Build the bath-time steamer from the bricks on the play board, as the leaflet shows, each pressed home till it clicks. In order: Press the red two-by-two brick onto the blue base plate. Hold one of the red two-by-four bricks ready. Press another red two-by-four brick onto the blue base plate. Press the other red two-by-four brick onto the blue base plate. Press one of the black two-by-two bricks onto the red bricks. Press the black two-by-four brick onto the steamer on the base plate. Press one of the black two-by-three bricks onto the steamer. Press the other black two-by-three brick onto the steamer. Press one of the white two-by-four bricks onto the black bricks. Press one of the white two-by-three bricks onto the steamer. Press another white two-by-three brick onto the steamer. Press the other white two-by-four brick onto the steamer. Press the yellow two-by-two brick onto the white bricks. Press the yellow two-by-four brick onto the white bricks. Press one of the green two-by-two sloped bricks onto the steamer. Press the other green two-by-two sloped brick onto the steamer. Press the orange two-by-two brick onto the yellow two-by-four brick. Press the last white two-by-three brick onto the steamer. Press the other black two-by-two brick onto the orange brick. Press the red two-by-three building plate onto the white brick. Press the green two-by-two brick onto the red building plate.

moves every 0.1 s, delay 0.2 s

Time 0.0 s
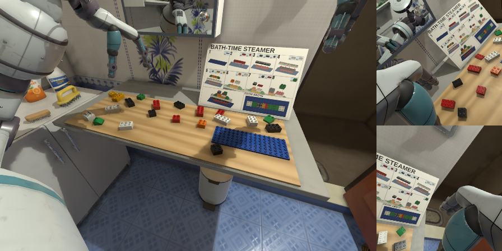C538 R588514352500600500563500577119t521486652i530630654m506630655e626503238 L451541382500600499436499423119t521513652i530370654m506370654e362565326 E540538

hold
B499499504
B498496516
B496492531
B494488546
B492485557
B491482565
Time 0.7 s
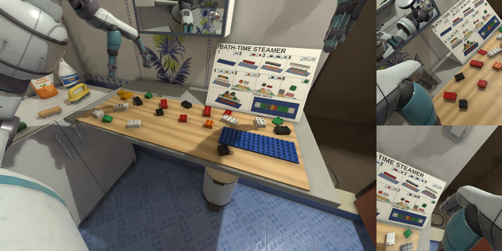C538 R588515352500600500563500577119t521486652i530630654m506630655e626503238 L451541382500600499436499423119t521513652i530370654m506370654e362565326 E540538

B490481570
B490481572
B490482570
B491483565
B493485555
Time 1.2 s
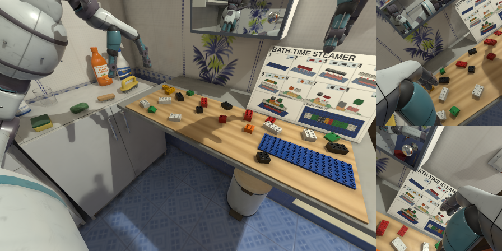C538 R588514352500600500563500577119t521486652i530630654m506630655e626503239 L451541382500600499436499423119t521513652i530370654m506370654e362566326 E540538

B495488543
B496493529
B498497514
hold
hold
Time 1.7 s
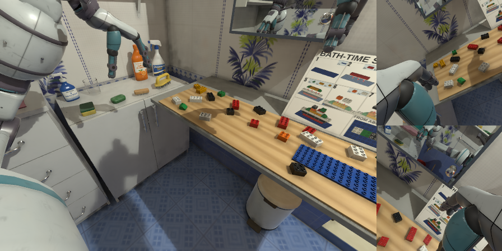C538 R588514352500600500563500577119t521486652i530630654m506630655e626503239 L451541383501600499436500423119t521514652i530370654m506370654e362566326 E540538

hold
hold
hold
hold
hold
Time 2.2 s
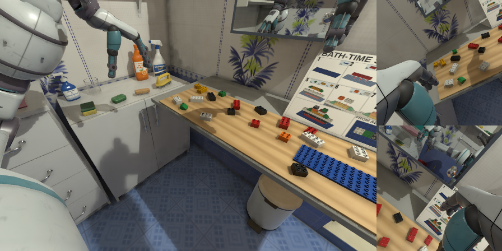C538 R588514352500600500563500577119t521486652i530630654m506630655e626503238 L451541382500600499436499423119t521514652i530370654m506370654e362565326 E540538

hold
E494500
E473500
E443500
E415500
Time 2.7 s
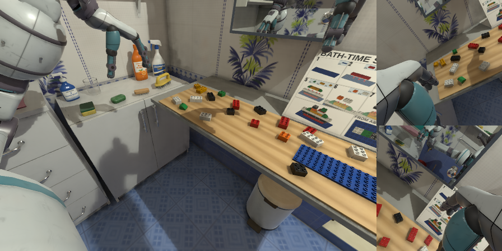C538 R584514355500600500561500579119t521486652i530630654m506630655e626503242 L446541381500600499439499421119t521514652i530370654m506370654e359565322 E538538

E404500
E415500
E444500
hold
hold
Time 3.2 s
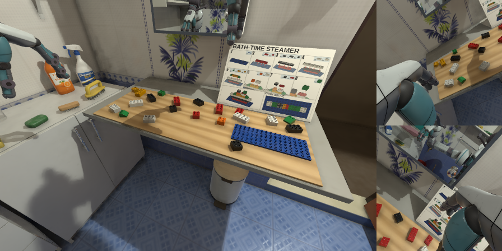C538 R524514378500600500523500597119t521486652i530630654m506630655e609503293 L388541344501600499477499403119t521514652i530370654m506370654e333565254 E513538

hold
hold
hold
hold
hold
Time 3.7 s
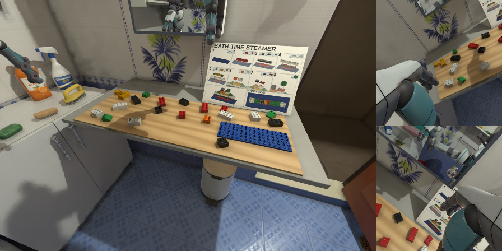C538 R518514379500600500519500598119t521486652i530630654m506630655e606503297 L383541340501600499480499402119t521514652i530370654m506370654e332565248 E511538

Li501500500
Li502500500m501500500
Li503500500m502500500
Lm503500500
hold
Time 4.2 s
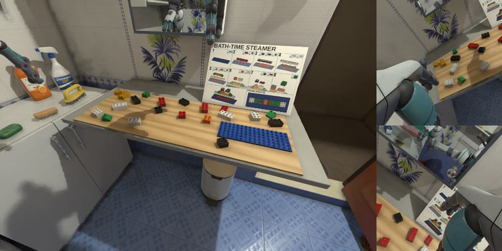C538 R518514379500600500519500598119t521486652i530630654m506630655e606503297 L383541340501600499480499402119t521514652i532371654m507370654e332565248 E511538

hold
hold
hold
Li501500500
hold
